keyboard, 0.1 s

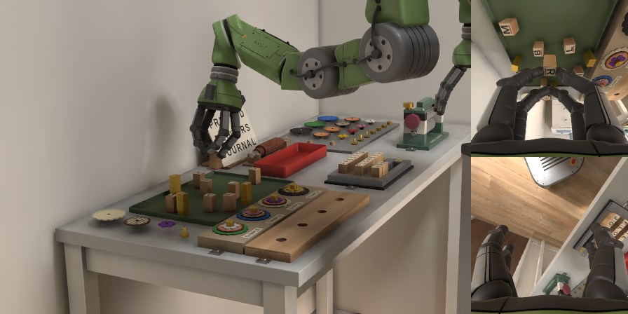R 515 322 1710, 0 100 0, -100 0 5, 126, tips 18 -74 147, 18 74 147, -18 74 147, -18 -74 147. L -64 385 1638, -20 94 -28, 82 1 -57, 15, tips 18 15 147, 18 -16 146, -18 -6 146, -18 6 146. Base. Camera 497, -1 24 97, 100 3 0

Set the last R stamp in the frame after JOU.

L> d21 w10 e10 x15
